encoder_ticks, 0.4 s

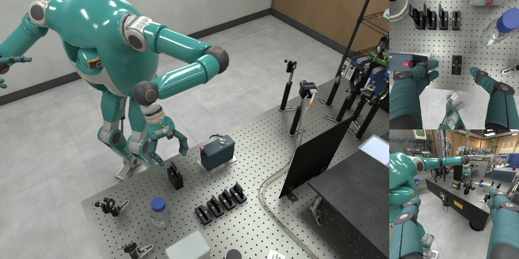R joints 53 45 -5 111 127 -74 43, 397 -62 328, -24 96 -11, 97 24 4, 126, tips 0 -75 146, 12 74 147, -12 74 147. L joints 12 88 13 114 -111 98 -10, 395 536 150, 12 34 -93, 83 -55 -10, 61, tips 0 40 146, 12 -38 147, -12 -38 147. Torso joints 436. Camera 893 867 901, -62 -30 -73, -42 91 -3
2646,2555,1986,3316,3493,1207,2534,126,0,-75,146,12,74,147,-12,74,147,2179,3054,2201,3345,783,3167,1930,61,0,40,146,12,-38,147,-12,-38,147,436

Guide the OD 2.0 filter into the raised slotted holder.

2646,2555,1986,3316,3493,1207,2534,126,0,-75,146,12,74,147,-12,74,147,2027,3112,2425,3445,895,3226,2000,70,0,45,146,12,-42,146,-12,-43,146,436
